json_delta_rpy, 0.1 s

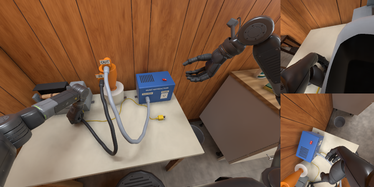R 449 -288 1191, 37 81 -45, 3 -50 -87, 46, tips 15 16 124, 21 77 125, 4 78 125, -13 78 122, -28 80 109. L 509 321 840, 18 -4 -98, 70 -70 15, 22, tips 15 -27 124, 24 -64 126, 6 -65 125, -10 -40 66, -21 -39 59. Base. Head -9 46. Camera 73 -14 1464, 68 -11 -72, -16 -99 0

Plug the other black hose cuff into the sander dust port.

{"left": {"position": {"x": -0.2, "y": -0.3, "z": 0.2}, "grip": 0.05, "thumb": {"thumb_x": 2.1, "thumb_y": -8.6, "thumb_z": -5.5}, "index": {"index_x": -0.3, "index_y": 4.4, "index_z": -1.5}, "middle": {"middle_x": 0.1, "middle_y": 4.3, "middle_z": -2.7}, "little": {"little_x": 1.0, "little_y": 0.0, "little_z": -0.1}}}
